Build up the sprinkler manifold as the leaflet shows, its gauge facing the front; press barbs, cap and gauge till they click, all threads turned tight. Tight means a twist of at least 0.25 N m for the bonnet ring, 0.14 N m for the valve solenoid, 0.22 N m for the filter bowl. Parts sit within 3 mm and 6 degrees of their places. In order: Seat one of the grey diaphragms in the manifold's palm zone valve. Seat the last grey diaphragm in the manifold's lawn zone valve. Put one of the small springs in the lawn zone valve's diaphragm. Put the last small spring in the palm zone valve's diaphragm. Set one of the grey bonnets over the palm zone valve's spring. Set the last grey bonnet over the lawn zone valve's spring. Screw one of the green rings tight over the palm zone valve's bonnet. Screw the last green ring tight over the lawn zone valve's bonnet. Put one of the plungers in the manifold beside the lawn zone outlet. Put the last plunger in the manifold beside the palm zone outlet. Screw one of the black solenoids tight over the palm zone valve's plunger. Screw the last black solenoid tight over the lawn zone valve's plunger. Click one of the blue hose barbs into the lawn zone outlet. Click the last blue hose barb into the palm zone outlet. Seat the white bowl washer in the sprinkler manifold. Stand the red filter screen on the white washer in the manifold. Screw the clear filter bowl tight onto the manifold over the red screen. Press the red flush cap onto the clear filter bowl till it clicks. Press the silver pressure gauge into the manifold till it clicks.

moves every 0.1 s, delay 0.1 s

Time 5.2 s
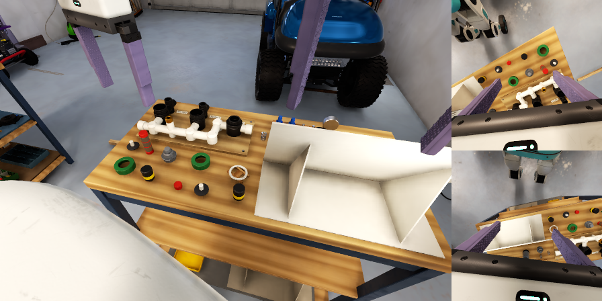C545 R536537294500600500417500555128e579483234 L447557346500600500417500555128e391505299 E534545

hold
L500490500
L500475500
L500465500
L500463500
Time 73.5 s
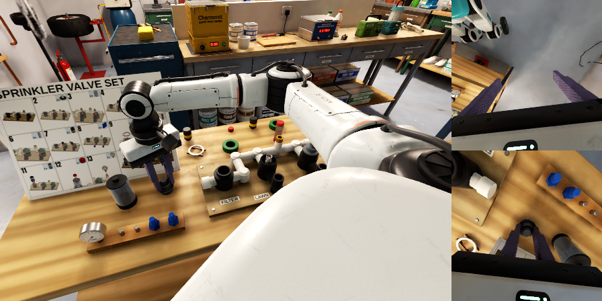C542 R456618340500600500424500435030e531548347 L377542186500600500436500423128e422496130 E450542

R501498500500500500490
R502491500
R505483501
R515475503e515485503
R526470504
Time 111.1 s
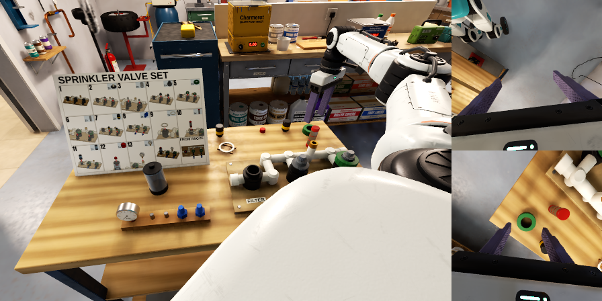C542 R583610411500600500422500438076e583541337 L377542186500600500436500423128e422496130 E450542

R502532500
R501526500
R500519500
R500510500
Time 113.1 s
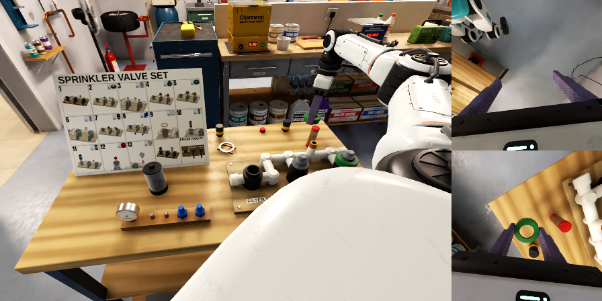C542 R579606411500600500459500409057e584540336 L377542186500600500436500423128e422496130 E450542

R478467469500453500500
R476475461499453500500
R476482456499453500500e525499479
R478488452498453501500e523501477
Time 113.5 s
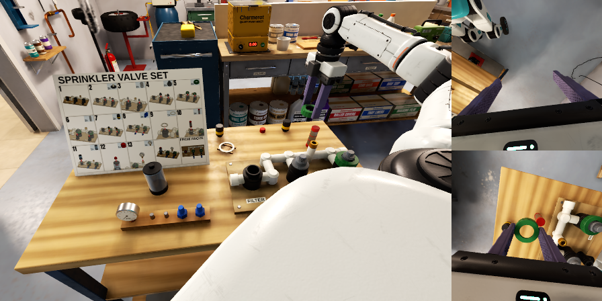C542 R569591394501600502538501407057e598537325 L377542186500600500436500423128e422496130 E450542

R479492450498453501500e521501477
R479496449498453500500
R480499449499453500500
R482501449498453501500
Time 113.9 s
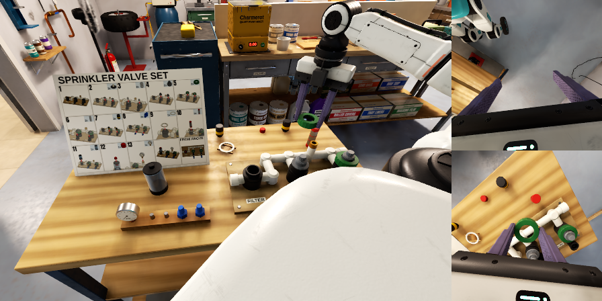C542 R561589375501600502585500448057e605538317 L377542186500600500436500423128e422496130 E450542

R483504450498454501500
R485506453498457500500e511503482
R487508461499464500500e508505486
R491510472499474501500e506504489
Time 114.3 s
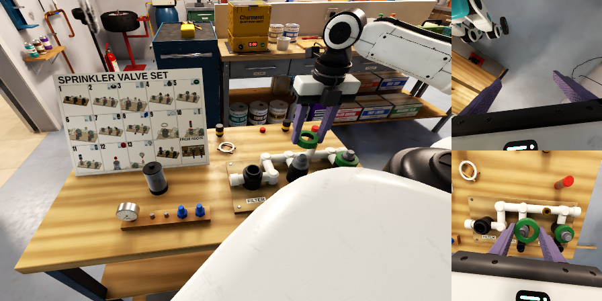C542 R554591353501600502598499518057e612538306 L377542186500600500436500423128e422496130 E450542

R495508483498484501500
R498504493498493500500
hold
hold
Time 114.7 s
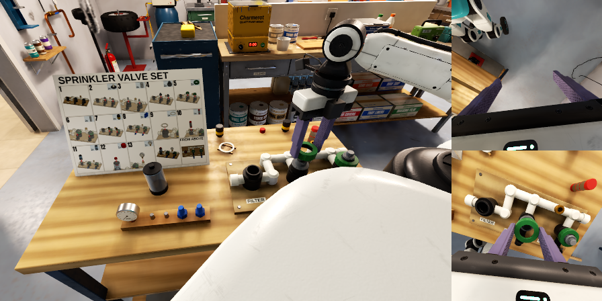C542 R552593348500600500595500532057e612539305 L377542186500600500436500423128e422496130 E450542

hold
R500508500
R499516500501500500500
R499520500
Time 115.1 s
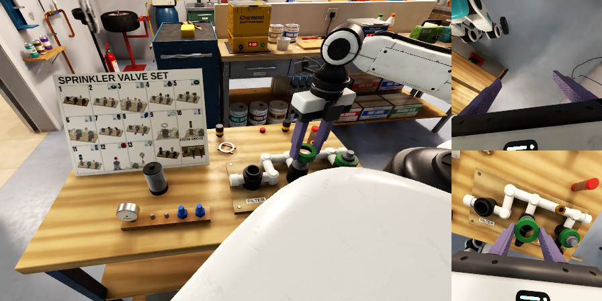C542 R552597348500600500595500532057e613539304 L377542186500600500436500423128e422496130 E450542

R500520500
R500516501
R500512501
R500506500
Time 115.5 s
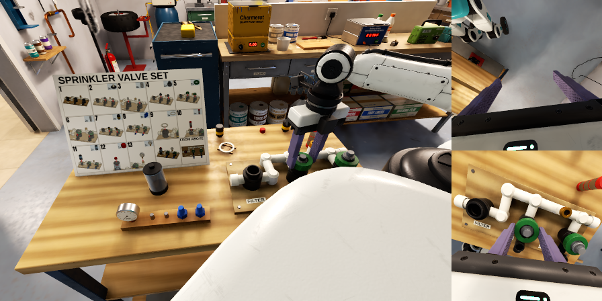C542 R552604348500600500595500532057e613538304 L377542186500600500436500423128e422496130 E450542

hold
hold
R500502500500523501500e500503499
R500502500500546501500
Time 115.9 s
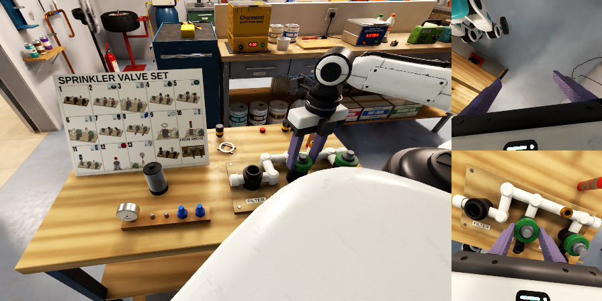C542 R552604349500600500598500519057e613538304 L377542186500600500436500423128e422496130 E450542

R500502500500554501500
R500502500500554501500e500502500
R500502500500554501500
R500502500500555501500
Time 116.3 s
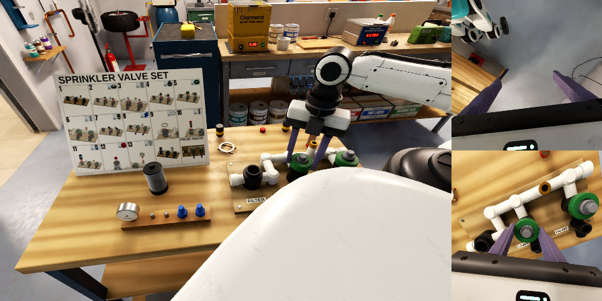C542 R552604348500600500581500441057e613538304 L377542186500600500436500423128e422496130 E450542

R500502500501555501500e501501498
R500502500501555501500
R500502500501554501500
R500502500501554501500e501499497
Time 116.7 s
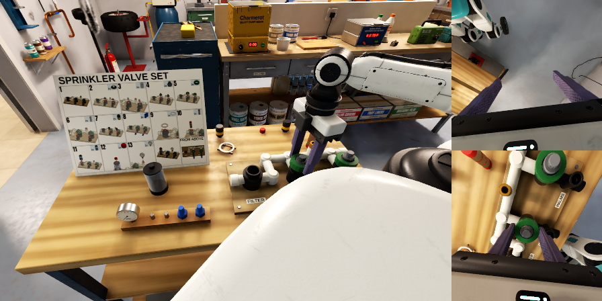C542 R552605349500600500511500401057e613538304 L377543186500600500436500423128e422496130 E450542

R500502500501555501500
R500502500501555501500e500503499
R500502500500554500500
R500502500500554500500
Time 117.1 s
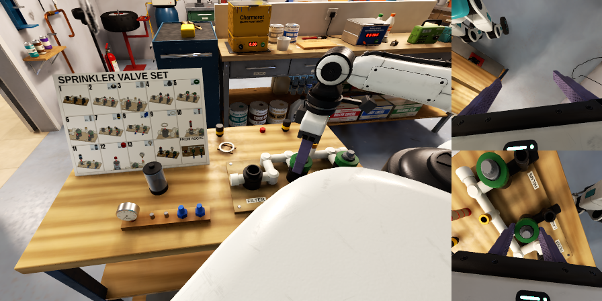C542 R552605349500600500442500418057e613538304 L377542186500600500436500423128e422496130 E450542

R500502500500555500500e500500500
R500502500500555500500
R500502500500554500500
R500502500500554500500e500499500
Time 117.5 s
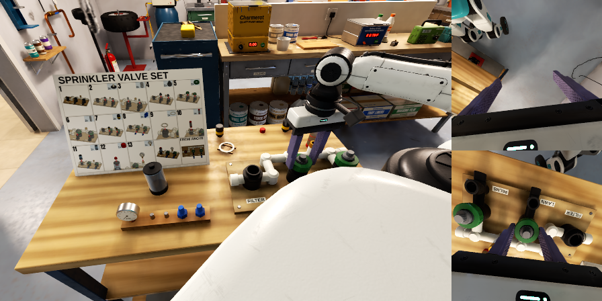C542 R552605349500600500401500487057e613538304 L377542186500600500436500423128e422496130 E450542

R500502500500555501500
R500502500500555501500e500500499
R500502500500554501500
R500502500500554501500e500501499
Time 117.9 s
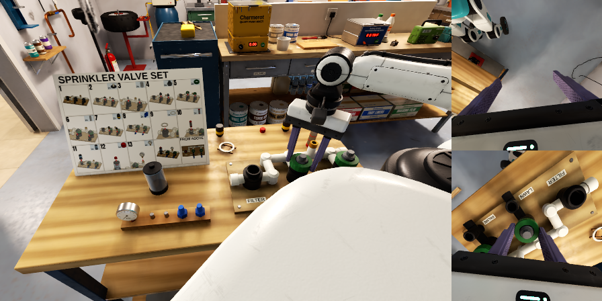C542 R552604349500600500423500564057e613537304 L377542186500600500436500423128e422496130 E450542

R500502500500555501500
R500502500500555501500e500500499
R499502500500554501500
R499502500500550501500e500502500
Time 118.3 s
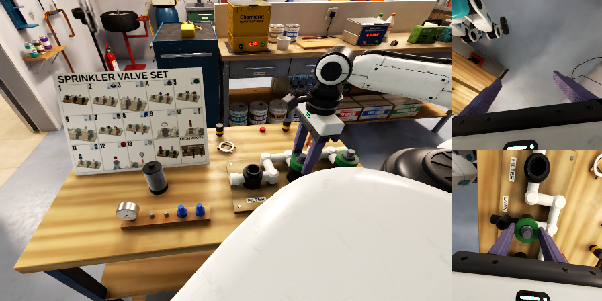C542 R552604349500600500495500600057e613536304 L377542186500600500436500423128e422496130 E450542

R499502500500532501500
hold
hold
hold
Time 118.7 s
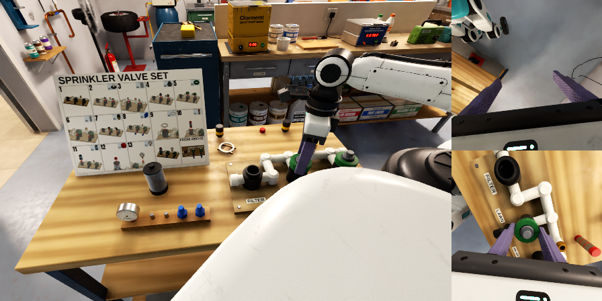C542 R552605349500600500533500594057e613537304 L377542186500600500436500423128e422496130 E450542

R500501500500500500511
hold
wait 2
R500501500
hold
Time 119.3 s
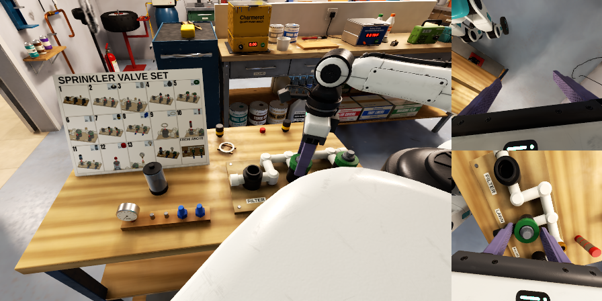C542 R552605348500600500533500594068e613537304 L377542186500600500436500423128e422496130 E450542

R500500500500496500500
R500500500500476500500
R500500500500454500500e500501500
R499500500500445500500
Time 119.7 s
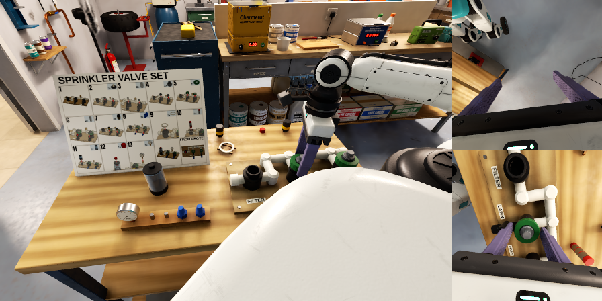C542 R552605348500600500497500600068e613537304 L377542186500600500436500423128e422496130 E450542

R499500500500443500500
R500500500500443500500e500501500
R500500500500443500500
R500500500500443500500e500503501
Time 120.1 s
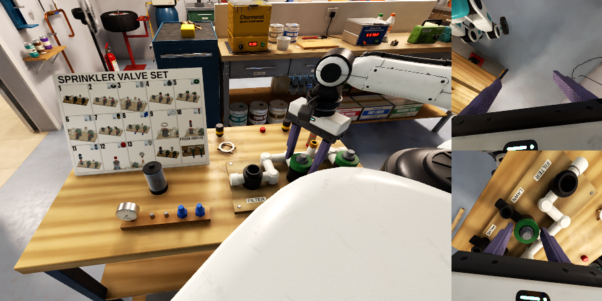C542 R552605348500600500429500570068e613536304 L377542186500600500436500423128e422496130 E450542

R500500500500443500500
R500500500500443500500
R501500500501443499500e500503500
R500500501501443500500
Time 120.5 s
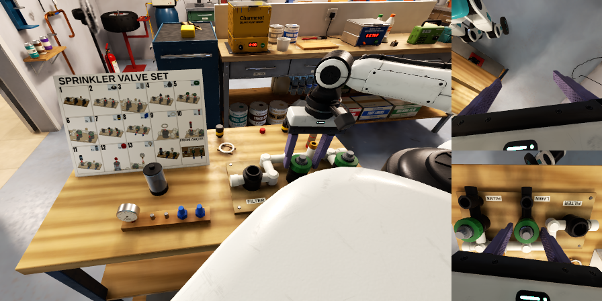C542 R552606348500600500402500479068e613538303 L377543186500600500436500423128e422496130 E450542

R500500500500443500500
R500500500500442499500e500500501
R500500500500442499500
R500500500500443500500e500501500
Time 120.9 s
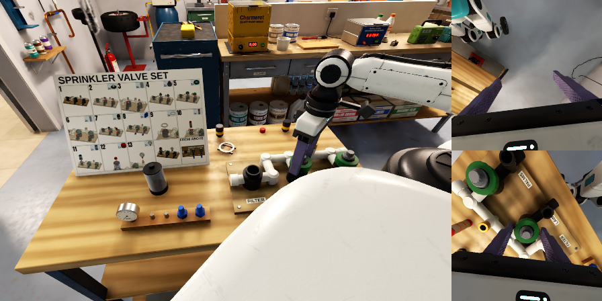C542 R552605348500600500445500417068e613538304 L377542186500600500436500423128e422496130 E450542

R500500500500443500500
R500500500500443500500e500503501
R500500500500443500500
R500500500501443500500
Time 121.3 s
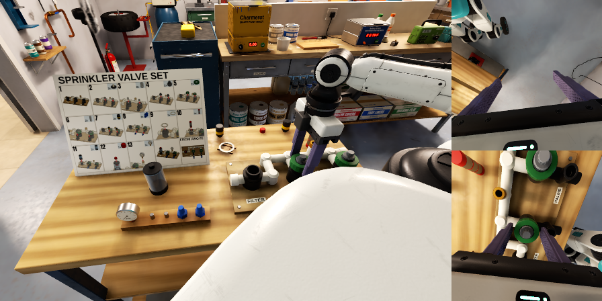C542 R552605348500600500529500404068e613538304 L377542186500600500436500423128e422496130 E450542

R500500500501443500500e500499499
R500500500500443500500
R500500500500443500500e500504501
R500500500500443500500
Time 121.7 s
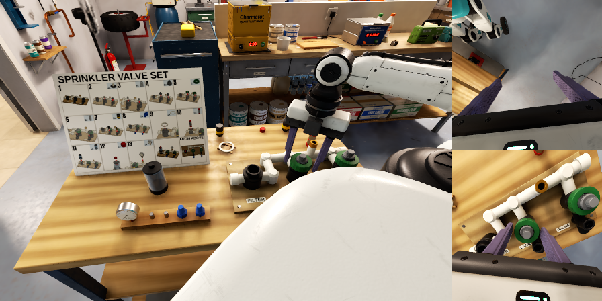C542 R552605348500600500592500461068e613537304 L377542186500600500436500423128e422496130 E450542

R500500500501447500500
R500500500501467500500
R500500500500489500500
hold
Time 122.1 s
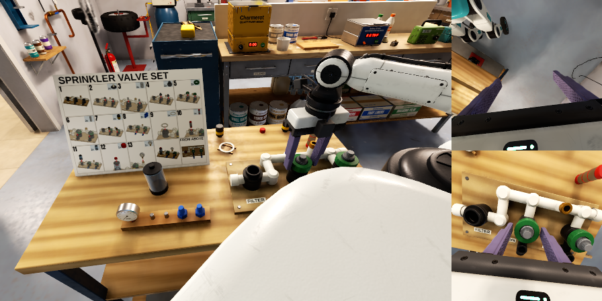C542 R552605348500600501598500522068e613538303 L377542186500600500436500423128e422496130 E450542

R500500500500500500500
hold
R500500500500500500460
R500500500500500500460
R500500500500500500460
hold
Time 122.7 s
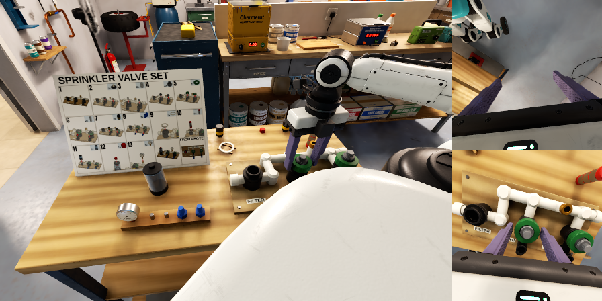C542 R552605348500600500597500522064e613538303 L377542186500600500436500423128e422496130 E450542

R500500500500501500460
R500500500500501500490
R500500500500504500490
R500500500500523500490e500502500
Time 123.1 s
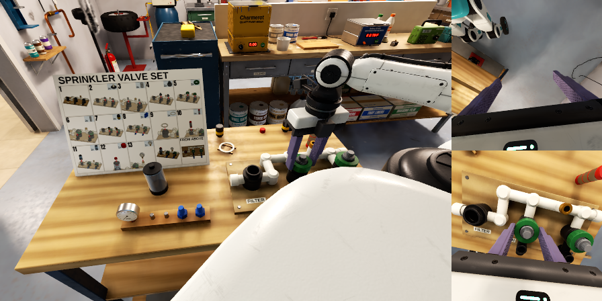C542 R552605348500600500598500521056e613538303 L377542186500600500436500423128e422496130 E450542

R500500500500545500500
R500500500500554500500e500503501
R500500500500556500500
R500500500500556500500
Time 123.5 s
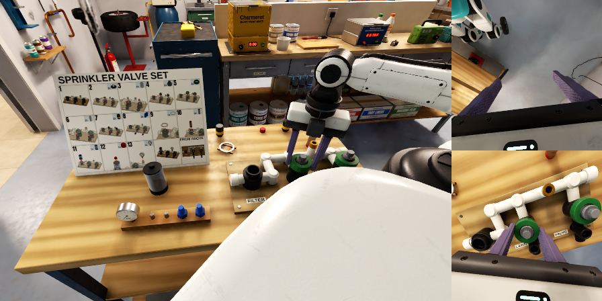C542 R552605348500600500584500446056e613538304 L377542186500600500436500423128e422496130 E450542

R500500500500556501500e500498499
R500500500500556501500
R500500500500556501500e500503500
R500500500500556501500
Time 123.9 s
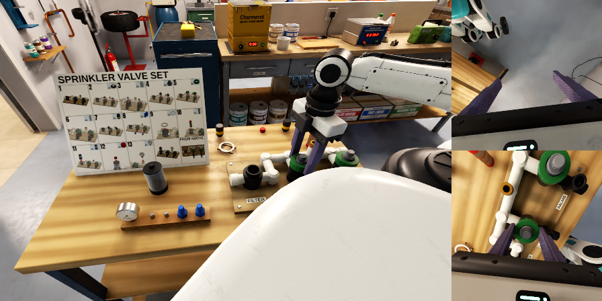C542 R552605348500600500525500403056e613537304 L377542186500600500436500423128e422496130 E450542

R500500500500556501500
R500500500500556501500e500500499
R500500500500556501500
R500500500500556501500e500500499
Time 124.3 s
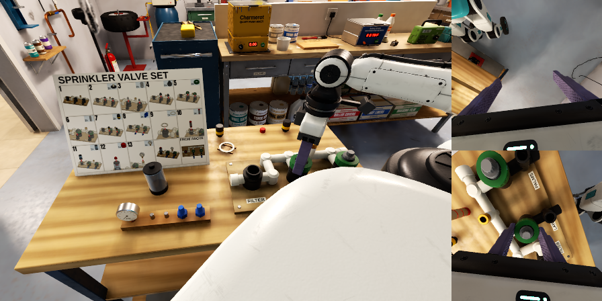C542 R552605348500600500443500418056e613537304 L377542186500600500436500423128e422496130 E450542

R500500500500556500500
R500500500500556500500e501500499
R500500500501556501500
R500500500500556500500e501503500
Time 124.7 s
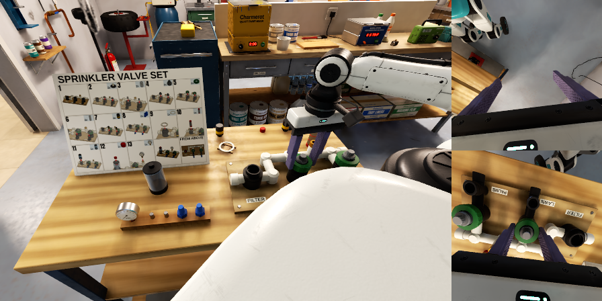C542 R552605348500600500401500489056e613537304 L377542186500600500436500423128e422496130 E450542

R500500500500556500500
R500500500501556500500
R500500500500556500500e500501500
R500500500500556500500
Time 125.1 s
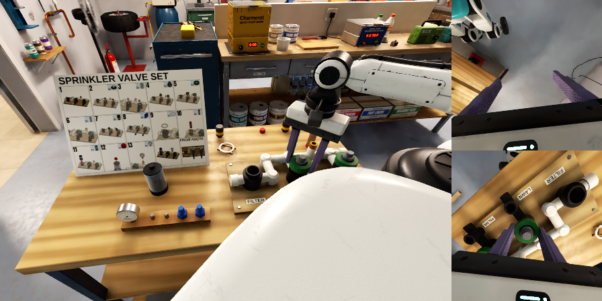C542 R552606348500600500427500568056e613537304 L377543186500600500436500423128e422496130 E450542

R500500500501552500500
R500500500500532500500
R500500500500511500500
hold
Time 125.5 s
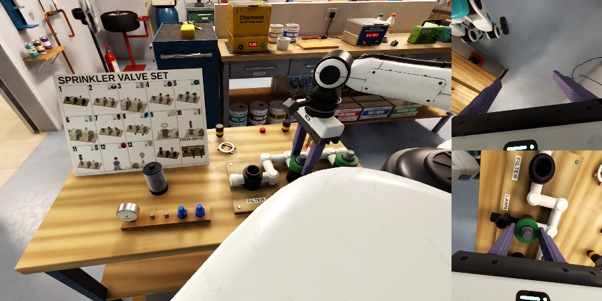C542 R552606348500600500479500598056e613537304 L377542186500600500436500423128e422496130 E450542

hold
R499500500500500500511
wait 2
R500500500
R500500500500496500500
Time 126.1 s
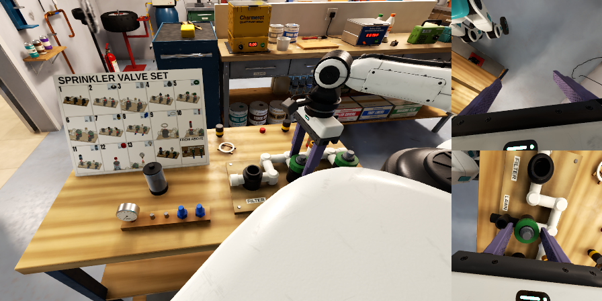C542 R552606348500600500479500598067e613537304 L377542186500600500436500423128e422496130 E450542

R500500500501476500500e500502499
R500500500501455500500
R501500500500446500500e500504500
R500500500500444500500
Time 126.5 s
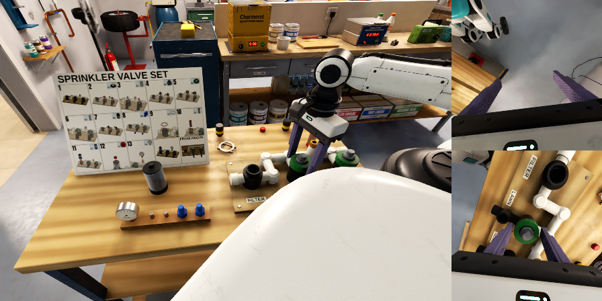C542 R552605348500600501438499578067e613537303 L377541186500600500436500423128e422496130 E450542

R500500500500444500500
R500500500500444499500e500500501
R500500500500444499500
R500500500500444500500e500500500
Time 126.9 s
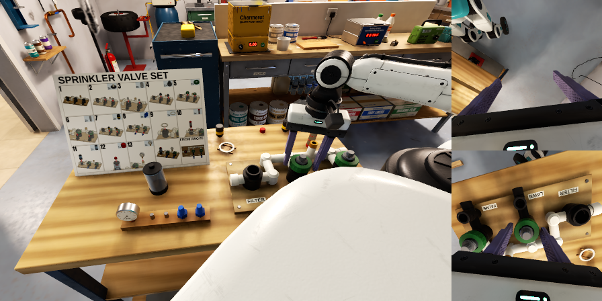C542 R552606349500600500401500514067e613537303 L377542186500600500436500423128e422496130 E450542

R500500500500444500500
R500500500500444500500e500503501
R500500500500444499500
R500500500501444499500
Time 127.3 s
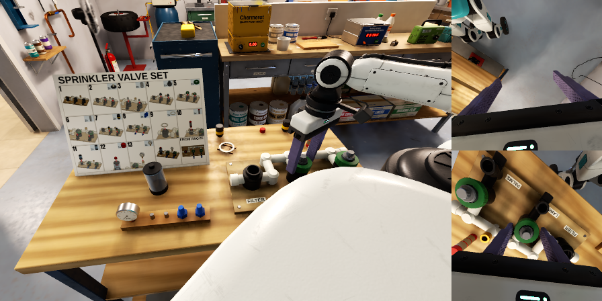C542 R552606348499600500425499434067e613538304 L377542186500600500436500423128e422496130 E450542

R500500500501444500500e500501499
R500500500500444500500
R501500500500444500500e500503500
R500500500500444500500
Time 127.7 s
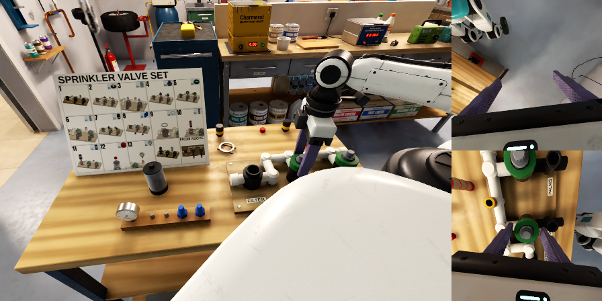C542 R552606348500600500512500401067e613538304 L377542186500600500436500423128e422496130 E450542

R500500500500444500500
R500500500501444500500e500502500
R500500500501444500500
R500500500500444500500
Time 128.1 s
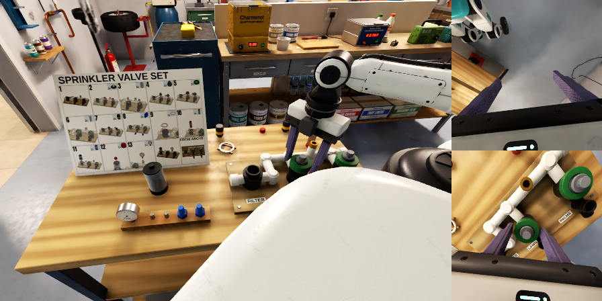C542 R552606348500600500576500435067e613538304 L377542186500600500436500423128e422496130 E450542

R500500500500444499500e500501501
R500500501501448500500
R500500500500468500500
hold
